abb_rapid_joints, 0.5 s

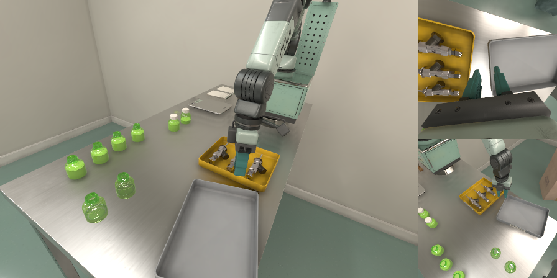R joints -12 59 -9 82 17 34 60, 590 42 94, 12 5 -99, 91 39 13, 30. Camera 1015 160 439, -76 -40 -52, -50 87 7
MoveAbsJ [-11.9,58.6,-9.1,82.0,17.4,33.6,60.4], vmax, fine, tool0;
g_MoveTo 30.3;

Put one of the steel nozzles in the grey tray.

MoveAbsJ [-9.3,51.6,-2.6,91.4,8.3,34.3,39.2], vmax, fine, tool0;
g_MoveTo 59.3;
